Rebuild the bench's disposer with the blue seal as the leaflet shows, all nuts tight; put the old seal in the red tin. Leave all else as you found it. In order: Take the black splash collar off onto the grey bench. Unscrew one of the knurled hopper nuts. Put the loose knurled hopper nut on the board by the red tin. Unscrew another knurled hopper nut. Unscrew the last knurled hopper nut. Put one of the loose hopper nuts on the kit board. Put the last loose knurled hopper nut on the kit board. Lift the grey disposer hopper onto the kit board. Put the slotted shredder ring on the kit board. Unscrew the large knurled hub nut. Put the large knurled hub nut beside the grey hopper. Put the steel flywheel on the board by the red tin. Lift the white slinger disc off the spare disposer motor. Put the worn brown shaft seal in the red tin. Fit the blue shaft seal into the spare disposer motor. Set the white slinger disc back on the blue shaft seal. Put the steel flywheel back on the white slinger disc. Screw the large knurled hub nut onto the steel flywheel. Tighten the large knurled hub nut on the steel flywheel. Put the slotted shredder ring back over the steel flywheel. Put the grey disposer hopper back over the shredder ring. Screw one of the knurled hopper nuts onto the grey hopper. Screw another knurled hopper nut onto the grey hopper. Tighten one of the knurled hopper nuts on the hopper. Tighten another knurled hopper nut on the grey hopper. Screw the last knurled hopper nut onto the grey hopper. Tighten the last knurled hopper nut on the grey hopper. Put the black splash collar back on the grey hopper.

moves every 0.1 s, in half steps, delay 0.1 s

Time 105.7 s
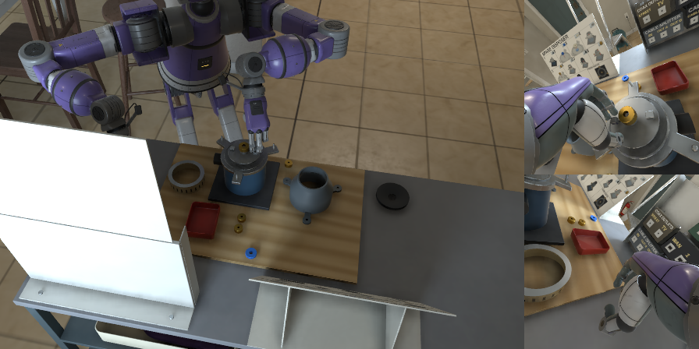C549 R418759470500600500554500416020t517522606i517571607m506543574r490540566e343702533 L499738483500600500478500598030t515477624i523433625m506430625r490460566e555694550

L459502492i501497500
L455500487t504499500
L459500478t509496500
L465498479t510491500
L469498516t506489499
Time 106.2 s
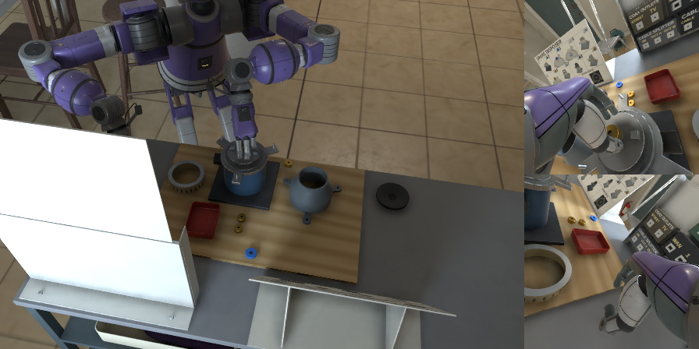C549 R417759470500600500554500416020t517522606i517571607m506543574r490540566e343702533 L489738479500600501479500598037t515482625i524430625m506430625r490460566e547694544

L474498555t501496500e502492502
L502498551t498500500e518492515
L535500525t497502500
L553502514
L562504519
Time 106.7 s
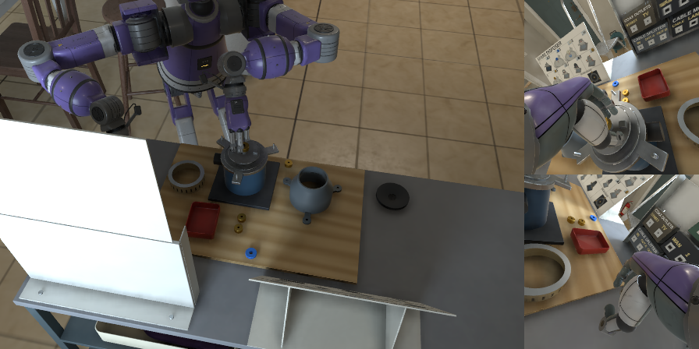C549 R417759469500600500554500416020t517522606i517571607m506543574r490540566e343703533 L491738488500600499479501598036t515476624i524429625m508422627r490460566e553693548

L553504526m498510498
L539502522i498509499m499508498
L521500479i498513499m500501500
L507500438i499510499e481494481
L488502448i500501500e474494474
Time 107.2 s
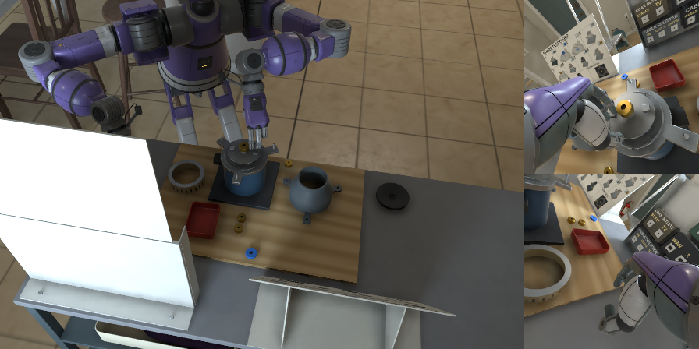C549 R418759470500600500554500416020t517522606i517571607m506543574r490540566e343702533 L499738487500600500478500598031t515477624i524431625m506431625r490460566e557694552

L469500477i500498500m500499500
L459500492
L455498487i500498500
L459498478t508496500
L465498479t510491500
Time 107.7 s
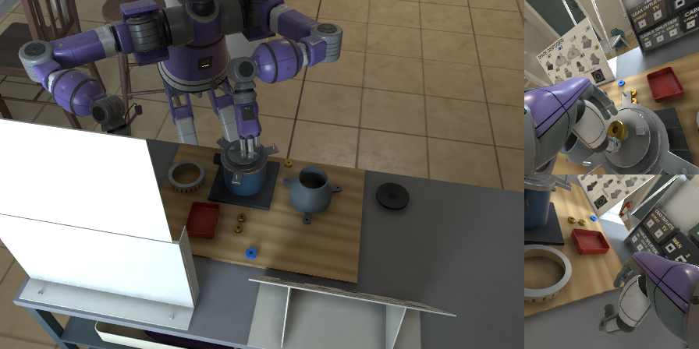C549 R418759470500600500554500416020t517522606i517571607m506543574r490540566e343703533 L491738481500600501479499598040t510485624i523430625m506430625r490460566e549694545

L469500516t506489499
L474500555t501496500e502492502
L501498551t498500500
L532500527
L551502514t498501500
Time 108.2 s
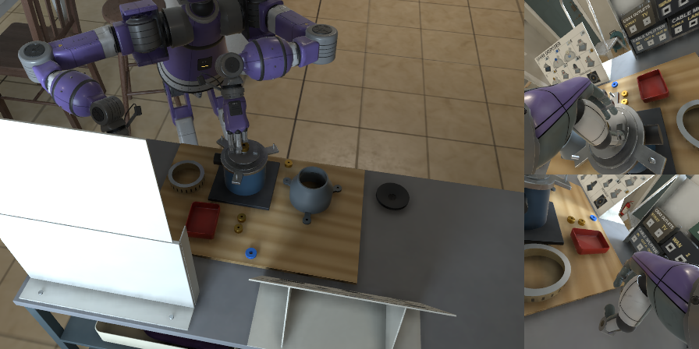C549 R417759470500600500554500416020t517522606i517571607m506543574r490540566e343703533 L486738487500600499479501598032t516476624i524429625m507427626r490460566e551693546

L564502518t499501500
L553502526m498510498
L538502528i498509499m499507498
L519502519i498512499m500501500
Li499511499
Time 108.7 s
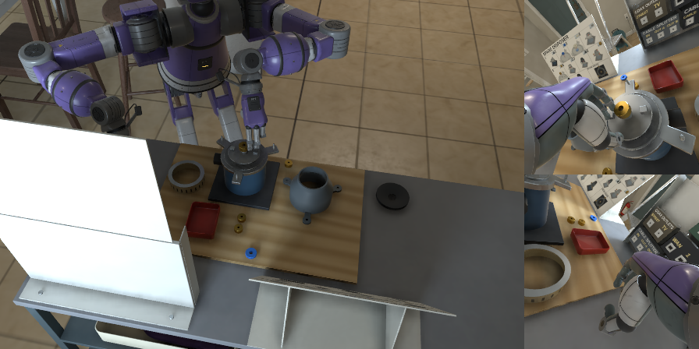C549 R418759470500600500554500416020t517522606i517571607m506543574r490540566e343703533 L499738492500600500478500598031t515477624i523429625m506431625r490460566e560695554

Li500502500
Li500498500
L501500494
L504500462e488494488
L504500432e475492476
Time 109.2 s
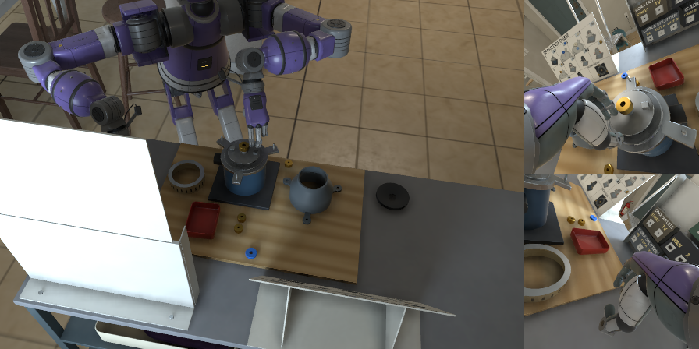C549 R418759470500600500554500416020t517522606i517571607m506543574r490540566e343703533 L499738491500600500479500598031t515477624i523430625m506430625r490460566e558694553

L488500448e470496471
L466502481
L459500492
L455498487
L461498478t508495500
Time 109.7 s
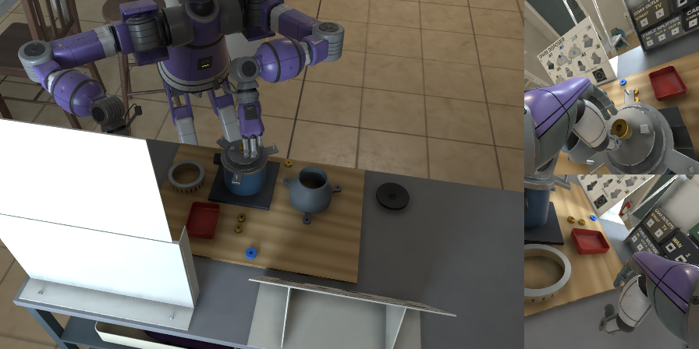C549 R418759470500600500554500416020t517522606i517571607m506543574r490540566e343702533 L494738482500600501479499598038t508483624i523430625m506430625r490460566e551694546

L467500479t509490500
L469500516t506489499
L474500555t501496499
L501498551t498501500e518490515
L532500527e531496525
